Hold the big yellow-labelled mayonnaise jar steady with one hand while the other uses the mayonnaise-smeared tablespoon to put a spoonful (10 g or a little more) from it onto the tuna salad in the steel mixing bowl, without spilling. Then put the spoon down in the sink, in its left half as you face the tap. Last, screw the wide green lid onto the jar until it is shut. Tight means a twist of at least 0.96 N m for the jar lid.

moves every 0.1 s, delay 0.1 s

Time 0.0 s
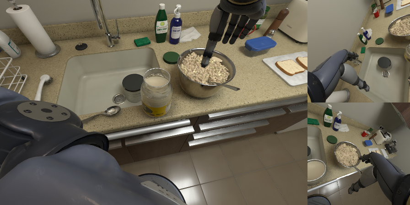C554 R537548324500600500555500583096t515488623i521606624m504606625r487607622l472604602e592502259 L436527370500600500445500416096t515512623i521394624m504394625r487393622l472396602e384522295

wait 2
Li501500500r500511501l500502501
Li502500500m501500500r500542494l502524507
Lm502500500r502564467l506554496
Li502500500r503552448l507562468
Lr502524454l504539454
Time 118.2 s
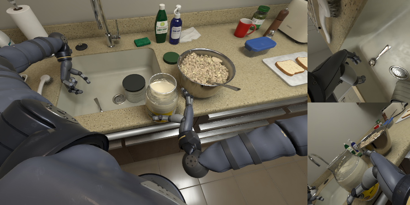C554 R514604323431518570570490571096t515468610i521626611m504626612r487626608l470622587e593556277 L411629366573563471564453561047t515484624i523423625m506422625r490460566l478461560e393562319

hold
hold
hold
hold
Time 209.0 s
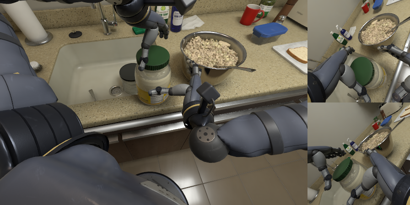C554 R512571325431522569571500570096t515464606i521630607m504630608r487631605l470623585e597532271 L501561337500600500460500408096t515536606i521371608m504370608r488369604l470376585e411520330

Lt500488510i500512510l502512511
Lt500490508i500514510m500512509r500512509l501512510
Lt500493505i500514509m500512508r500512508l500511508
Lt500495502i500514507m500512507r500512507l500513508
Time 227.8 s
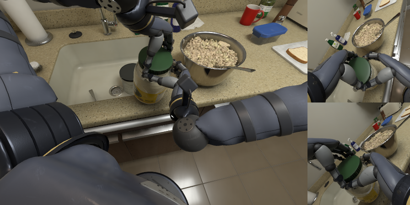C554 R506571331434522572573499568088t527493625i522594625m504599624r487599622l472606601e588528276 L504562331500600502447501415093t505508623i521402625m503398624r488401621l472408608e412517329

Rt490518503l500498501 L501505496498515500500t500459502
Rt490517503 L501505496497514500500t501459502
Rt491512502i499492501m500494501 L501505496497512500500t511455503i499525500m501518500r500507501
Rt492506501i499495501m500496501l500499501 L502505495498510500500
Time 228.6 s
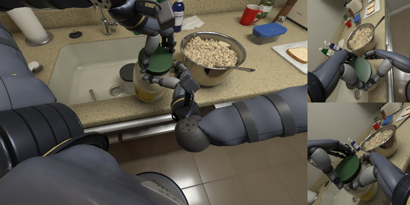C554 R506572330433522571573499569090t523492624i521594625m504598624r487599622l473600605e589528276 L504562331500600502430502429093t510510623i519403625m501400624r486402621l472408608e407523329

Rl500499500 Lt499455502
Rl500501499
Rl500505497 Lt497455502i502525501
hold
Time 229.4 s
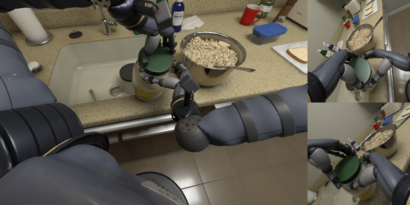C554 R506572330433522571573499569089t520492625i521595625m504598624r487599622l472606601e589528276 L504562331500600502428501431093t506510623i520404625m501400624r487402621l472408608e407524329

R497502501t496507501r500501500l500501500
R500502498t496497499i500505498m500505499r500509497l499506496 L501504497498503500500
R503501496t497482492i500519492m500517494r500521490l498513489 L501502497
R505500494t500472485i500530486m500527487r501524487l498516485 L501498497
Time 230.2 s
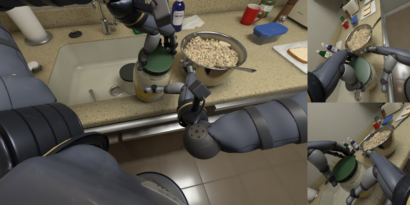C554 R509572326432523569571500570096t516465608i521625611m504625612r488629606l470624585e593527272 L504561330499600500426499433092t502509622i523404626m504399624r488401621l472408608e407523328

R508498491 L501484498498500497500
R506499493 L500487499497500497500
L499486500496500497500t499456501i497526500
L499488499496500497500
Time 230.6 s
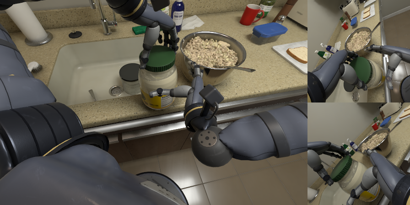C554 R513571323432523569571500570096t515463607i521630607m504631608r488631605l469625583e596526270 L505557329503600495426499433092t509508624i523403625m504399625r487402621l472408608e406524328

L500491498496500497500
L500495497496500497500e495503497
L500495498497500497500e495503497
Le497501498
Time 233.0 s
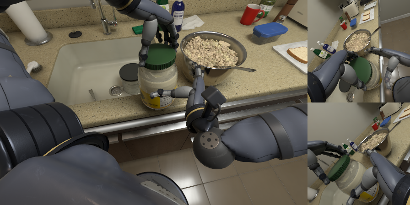C554 R513571322431523569571500570096t515463606i521630607m504631608r488631605l469625583e596526270 L505555328509599487427498431092t507509623i523404625m504400625r488402621l472408608e404526326

L502496499501484501500
L502497499501483501500
L501497500500483502500e512481501
L501498500500483502500
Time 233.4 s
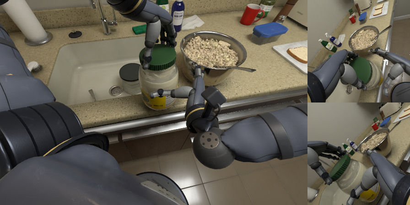C554 R513571322431523569571500570096t515463606i521630607m504631608r488631605l469625583e596526270 L505556329510599490444497417092t507509623i523404625m504400625r488402621l472408608e407521327

L501498500501483502500
L501499500501483502500
L501500499501482501500
L501500500501482501500e518480500
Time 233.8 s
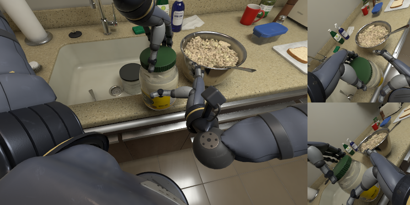C554 R513571322432523569571500570096t515463606i521630607m504631608r488631605l469625583e596526270 L506557329510599493467496406092t507509623i523404625m504400625r488402621l472408608e414514328

L501500500501484502500
L501500500500487502500
L500501499500490501500
L500501499
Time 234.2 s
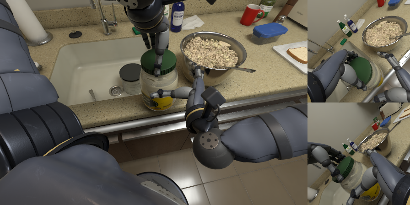C554 R513571322432523569571500570096t515463606i521630607m504631608r488631605l469625583e596526270 L506560330509599496490497401092t507509623i523404625m504400625r488402621l472408608e421507329

L499501499t502455501i496526500
L499500499
L499499498e500499498
L499500498e501499498
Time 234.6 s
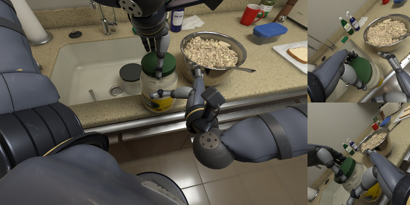C554 R513571322431523569571500570096t515463606i521630607m504631608r488631605l469625583e596526270 L506562330510599496495497400092t507509623i523404625m504400625r488402621l472408608e423507329

L499502499e501499499
hold
L498503499
hold
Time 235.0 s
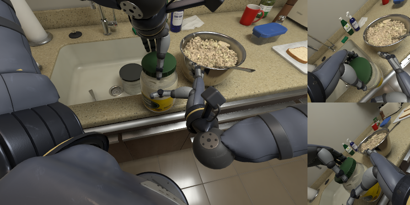C554 R513571322431523569571500570096t515463606i521630607m504631608r488631605l469625583e596526270 L507562330510599497495497400092t508509623i523404625m504400625r488402621l472408608e423506329

hold
L497503499499499501500t500455501r502507501
L499496500500500500500
hold
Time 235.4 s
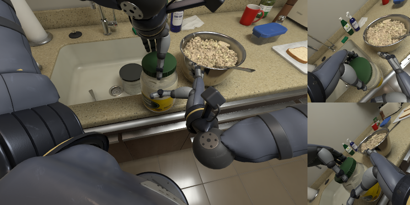C554 R513571322431523569571500570096t515463606i521630607m504631608r488631605l469625583e596526270 L507562330510599497495498400092t508509623i523404625m504400625r488402621l472408608e423506329

hold
hold
hold
hold
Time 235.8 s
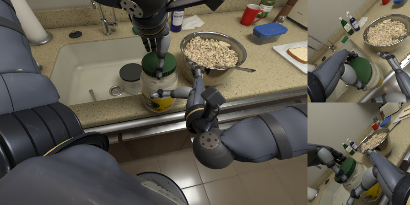C554 R513571322431523569571500570096t515463606i521630607m504631608r488631605l469625583e596526270 L507562330510599497495497400092t507509623i522404625m504400625r489402621l472408608e423506329

L499495499
hold
hold
L500496499
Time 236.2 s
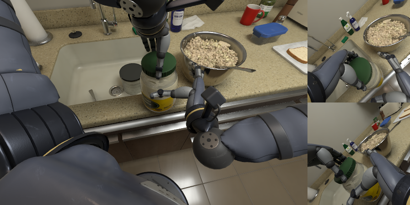C554 R513571322432523569571500570096t515463606i521630607m504631608r488631605l469625583e596526270 L507562330510599497495497400092t506509623i522404625m504400625r489402621l472408608e423506329

L500495499
hold
hold
hold
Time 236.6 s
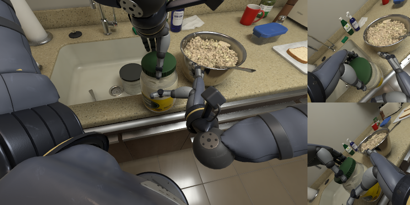C554 R513571322432523569571500570096t515463606i521630607m504631608r488631605l469625583e596526270 L507562330510599497494497400092t506509623i522404625m504400625r489402621l472408608e423506329

L500499499t502466504i497519501m500512500r502505501
Lt500489502i499506501m500504500r501502500
Lt500501500i500499500m500499500r500499500l500499500
L499499499t500502499i500498500m500498500r500498500l500498499
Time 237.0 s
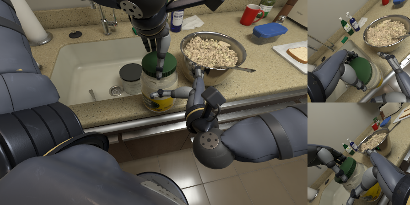C554 R513571322431523569571500570096t515463606i521630607m504631608r488631605l469625583e596526270 L507562330510599497494498400093t507510623i523403625m504400625r489402621l472408608e423506329

Lt499503498i500497500m500497500r500496500l500497499
Lt499503497i499497500m500496500r500495500l500495498
Lt502510495i498482493m500486495r500485495l499485492
Lt508517492i497481490m500484492r499485494l499477485
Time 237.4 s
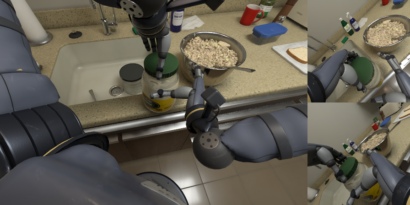C554 R513571322431523569571500570096t515463606i521630607m504631608r488631605l469625583e596526270 L507562330510599497494498400096t506513621i523399625m504396625r489397621l473406608e423506329

Lt507512495i499483490
Lt507505498i500494495r499493495
Lt506499500i500499499
Lt505499501r500497498
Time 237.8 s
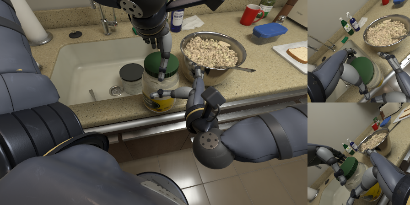C554 R513571322431523569571500570096t515463606i521630607m504631608r488631605l469625583e596526270 L507562330510599497494498400096t514527615i521380615m504381617r488383615l472386595e423506329

hold
Lt496500499
L500500500500499500500t497500499
R500500500500500501500 L499504500499496500500
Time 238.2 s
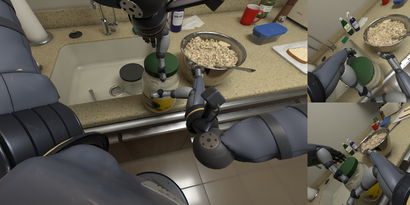C554 R513571322431523569571500570096t515463606i521630607m504631608r488631605l469625583e596526270 L507562330510599497494498400096t518526616i521381616m504380617r488379613l472385594e423506329

L498507500499492501500
R499500500501500502500 L498506500499487502500
R499500501501501503500 L499502500500483502500
R499500501501501504500 L500500500500481502500
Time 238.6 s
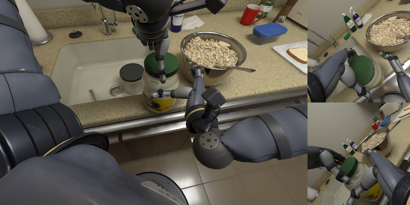C554 R513571322431521569571501570096t515463606i521630607m504631608r488631605l469625583e596527271 L506564330509600497506496400096t516526615i521381616m504380617r488379613l472385594e427504330

R499499501501500504500 L500499500500482502500e520485496
R499500501501500504500 L499499500499482501500
R499500501501501504500 L499499500499482501500
R498500501500501504500 L499499500500482502500
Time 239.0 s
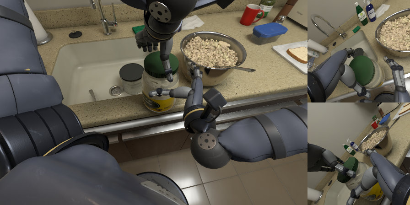C554 R512571323431516570571504570096t515463606i521630607m504631608r488631605l469625583e596529271 L506564330508600499533496406096t516526615i521381616m504380617r488379613l472385594e435498329

R499500501500500503500 L499499501500482502500
L499500501500482502500
R500500500500500501500 L500500500499482502500e516492497
L500499500499482502500
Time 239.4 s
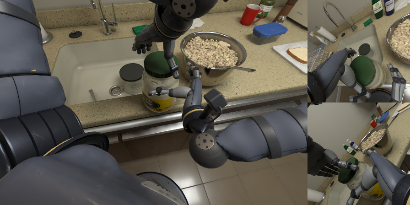C554 R512571324430513571572507569096t515463606i521630607m504631608r488631605l469625583e596531272 L505563331505600500557497418096t516526615i521381616m504380617r488379613l472385594e442495328

L499499501500482501500
L499499501500482501500
L499499500500482502500
L499499500499482502500
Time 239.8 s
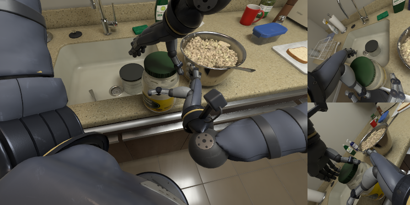C554 R511571324430513571572507569096t515463606i521630607m504631608r488631605l469625583e596532272 L505563331503600500577498437096t516526615i521381616m504380617r488379613l472385594e448493327

L499500501499482502500
L499500501500485501500
L500500500500488501500e506497498
hold
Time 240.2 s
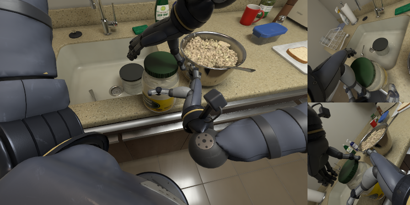C554 R511571324430513571572507569096t515463606i521630607m504631608r488631605l469625583e596532272 L504563331501600500591500459096t516526615i521381616m504380617r488379613l472385594e452493327

L500499500500498500500
hold
hold
hold
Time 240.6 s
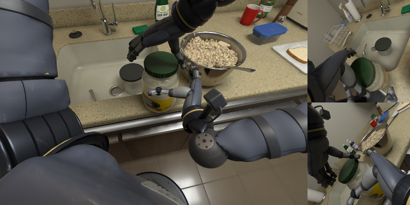C554 R511571324430513571572507569096t515463606i521630607m504631608r488631605l469625583e596532272 L504563331500600500593500464096t516526615i521381616m504380617r488379613l472385594e453492327

hold
R500500500 L500500500
R500500501 L500500501
hold
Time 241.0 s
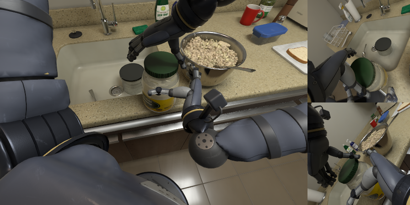C554 R511571324430513571572507569096t515463606i521630607m504631608r488631605l469625583e596532272 L504563331500600500593500464096t516526615i521381616m504380617r488379613l472385594e453492327

hold
hold
hold
hold
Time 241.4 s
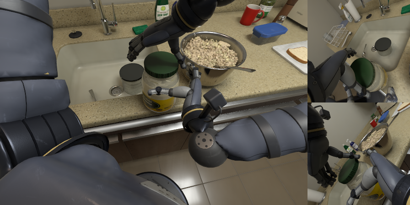C554 R511571324430513571572507569096t515463606i521630607m504631608r488631605l469625583e596532272 L504563331500600500593500464096t516526615i521381616m504380617r488379613l472385594e453492327

hold
hold
hold
hold
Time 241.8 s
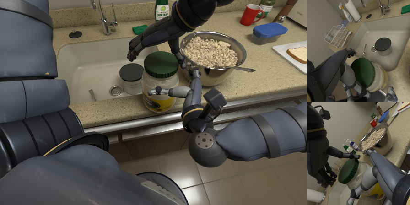C554 R511571324430513571572507569096t515463606i521630607m504631608r488631605l469625583e596532272 L504563331500600500593500464096t516526615i521381616m504380617r488379613l472385594e453492327

hold
hold
hold
hold
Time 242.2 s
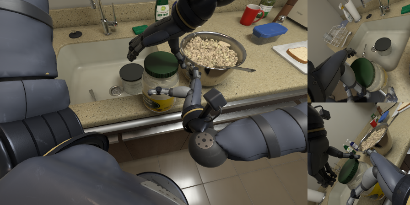C554 R511571324430513571572507569096t515463606i521630607m504631608r488631605l469625583e596532272 L504563331500600500593500464096t516526615i521381616m504380617r488379613l472385594e453492327

hold
hold
hold
hold
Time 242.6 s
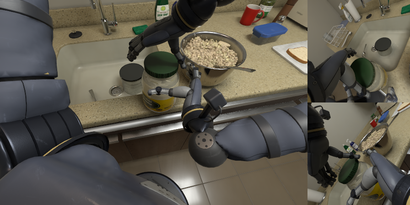C554 R511571324430513571572507569096t515463606i521630607m504631608r488631605l469625583e596532272 L504563331500600500593500464096t516526615i521381616m504380617r488379613l472385594e453492327

hold
hold
hold
hold
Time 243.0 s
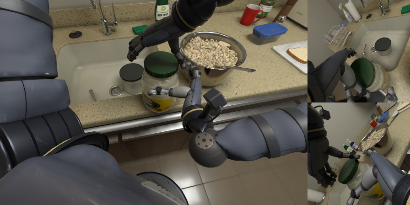C554 R511571324430513571572507569096t515463606i521630607m504631608r488631605l469625583e596532272 L504563331500600500593500464096t516526615i521381616m504380617r488379613l472385594e453492327

hold
hold
hold
hold
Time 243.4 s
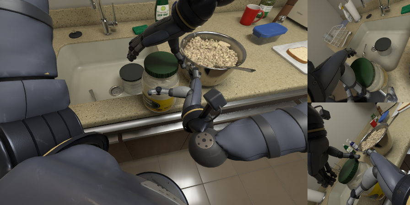C554 R511571324430513571572507569096t515463606i521630607m504631608r488631605l469625583e596532272 L504563331500600500593500464096t516526615i521381616m504380617r488379613l472385594e453492327

hold
hold
R500500501 L502500499500501500500t500498501i500502502m500504502r500503502l500503502
R499500502t500504503i500495504m500496504r500495504l501496505 L504499499500502500500t500491506i500508506m500509506r500509506l500506505
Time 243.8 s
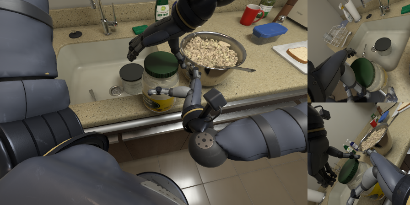C554 R511571324430513571572507569096t515463606i521630607m504631608r488631605l469625583e596532272 L504563331500600500593500464096t516526615i521381616m504380617r488379613l472385594e453492327

R498500503501500500500t500505505i500494505m500495505r500494505 L505499499500503500500t500488507i500512507m500512507r500512508l500511508
R497500504t500508507i500491507m500491507r500491507l502493508 L505499499500503500500i500514507m500512506r500512506l500513508
R496500506t500508507i500499501m500499501 Lt500494503i500513505m500512503r500513503l500512507
R496500506t500510505i500494503m500496501r500495504l501496504 Lt500489503i500510503m500511501r500512501
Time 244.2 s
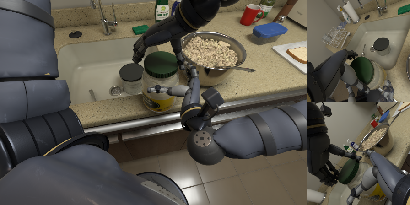C554 R511571325430512571572506569096t515468611i521624612m504626613r488625610l471621589e595532273 L506563331500600500592500461096t515515621i521392623m504392624r488391620l472396602e455492327

R496500505t500501500i500496503m500495504r500496503l501497503 Lt500488502i500508501m500511500r500507500l500502501
R497500505t500499499i500496503m500495504 Lt500497501i500504500m500501500r500506500l500502501
R498500504t500498499i500498502m500496503 Lt500488503i500508502m500504501
R499499502t500500501i500499501m500498501 L500499499t500471504i500515503m500508501
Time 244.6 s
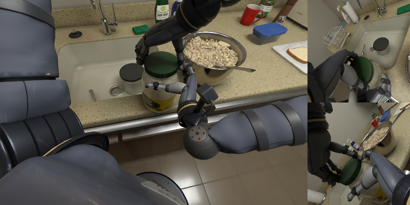C554 R509571328430512571572507569096t515474615i521619616m504620617r488619614l472616593e594532274 L506563331500600500592500460096t516511623i521401625m504399625r488402621l472404606e455492327

R499499501t500503502i500501500m500499500 Lt501456503i499522503m500513501r500506501
Rt500511505i500494503m500496502 Lt500458502r500507501
Rt500502501i500499501m500500501 Lt499456502i499526501m500516500l500503501
Rt500506502i500497501m500499500r500495503l500495504 Lm501517499
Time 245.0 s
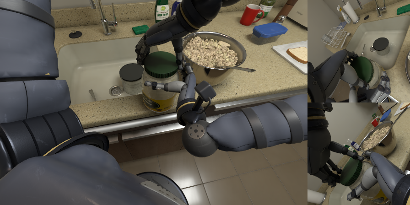C554 R509571329430512571572507569096t515477617i521618617m504618618r488618614l472616594e593532274 L506563331500600500592500460093t517508624i521401626m504400625r488404622l472404607e455492327

Rt500496499i500499501m500498502r500497502l500497503
Rt500506504i500490506m500489506r500490506l500490508 Lm501515500
Rt500508505i500491506m500490507r500489505l500490507 L500500499500500501500
Ri500489506m500489505r500489504l500491506
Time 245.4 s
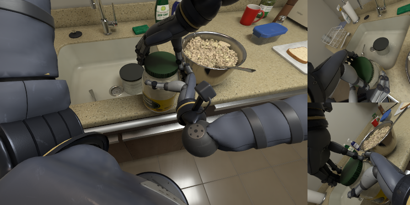C554 R509571328430512571572507569096t515479619i521614619m504614621r488614617l472611598e594532274 L506563331501600500592499460093t517510624i521403626m504401625r488405622l472407608e454492327

Rt500510504i500488503m500489502r499502499l500491505
Rt500512502i500489502m500489500l500501499
Rt500509502i500499500m500499500r500501500l500501500
Rt500524504i500496502m500495501l500502499 L502501499
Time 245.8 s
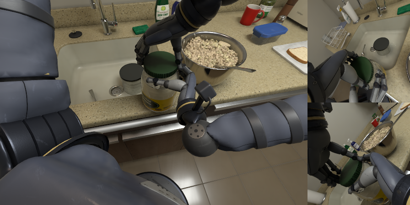C554 R509571329430512571572506569096t515488623i521598626m504603625r487611619l472602603e594532274 L506562331500600500592500460093t516509624i522402626m504400625r488404622l472407608e454492327

Rt501539503i499488503m500489502r500496501
Rt501540502i499483503m500485501r500494502l500497501 Lt498456502
Rt500542501i499481502m500480500l500497502
Rl500499501
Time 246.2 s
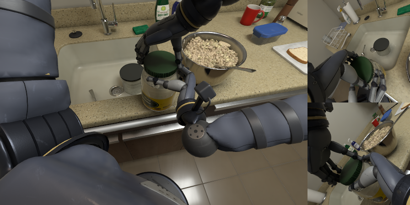C554 R508570328430512570571506570092t516494625i521597627m504605625r488610619l472604602e594532274 L506562331500600500592500460093t516509624i522402625m504400625r488404622l472407608e455492327

Rr500495502l500501499
Rt499542501i499484502r500495502l500498501
Rl500497502
Rr500494502l500496502
